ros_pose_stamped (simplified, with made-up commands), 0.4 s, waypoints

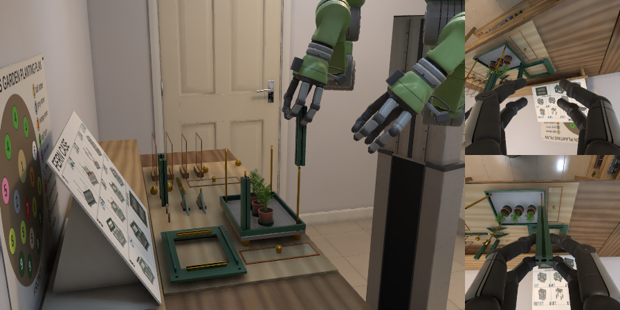R 500 119 335, 34 -8 -94, 26 97 1, 13, tips 19 -13 146, 18 16 146, -18 5 142, -18 -5 142. L 500 353 335, 50 -41 -76, 64 77 0, 52, tips 18 34 147, 18 -33 146, -18 -33 146, -18 34 146. Base. Camera 1162 1003 550, -46 -84 -27, -87 48 -1
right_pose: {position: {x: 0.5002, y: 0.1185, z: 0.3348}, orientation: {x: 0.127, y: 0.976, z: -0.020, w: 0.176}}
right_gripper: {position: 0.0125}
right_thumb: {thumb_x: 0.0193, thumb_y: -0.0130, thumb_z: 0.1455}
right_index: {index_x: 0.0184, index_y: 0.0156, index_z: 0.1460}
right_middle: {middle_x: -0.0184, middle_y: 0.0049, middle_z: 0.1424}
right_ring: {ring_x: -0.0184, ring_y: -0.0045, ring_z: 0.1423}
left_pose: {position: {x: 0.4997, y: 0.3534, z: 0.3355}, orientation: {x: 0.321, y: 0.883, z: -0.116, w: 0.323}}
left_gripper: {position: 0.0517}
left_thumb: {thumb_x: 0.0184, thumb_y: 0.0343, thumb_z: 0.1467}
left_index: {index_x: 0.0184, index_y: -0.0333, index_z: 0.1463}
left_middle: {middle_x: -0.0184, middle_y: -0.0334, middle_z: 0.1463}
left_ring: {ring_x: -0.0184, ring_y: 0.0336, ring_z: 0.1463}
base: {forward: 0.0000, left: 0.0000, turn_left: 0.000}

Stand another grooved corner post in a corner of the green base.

right_pose: {position: {x: 0.5001, y: 0.1167, z: 0.3275}, orientation: {x: 0.120, y: 0.976, z: -0.014, w: 0.179}}
right_gripper: {position: 0.0000}
right_thumb: {thumb_x: 0.0191, thumb_y: 0.0161, thumb_z: 0.1286}
right_index: {index_x: 0.0174, index_y: -0.0274, index_z: 0.1180}
right_middle: {middle_x: -0.0184, middle_y: -0.0266, middle_z: 0.1199}
right_ring: {ring_x: -0.0184, ring_y: 0.0268, ring_z: 0.1199}
left_pose: {position: {x: 0.4994, y: 0.3534, z: 0.3355}, orientation: {x: 0.321, y: 0.883, z: -0.116, w: 0.323}}
left_gripper: {position: 0.0520}
left_thumb: {thumb_x: 0.0184, thumb_y: 0.0338, thumb_z: 0.1460}
left_index: {index_x: 0.0184, index_y: -0.0337, index_z: 0.1464}
left_middle: {middle_x: -0.0184, middle_y: -0.0337, middle_z: 0.1464}
left_ring: {ring_x: -0.0184, ring_y: 0.0339, ring_z: 0.1464}
base: {forward: 0.0001, left: 0.0001, turn_left: 0.000}
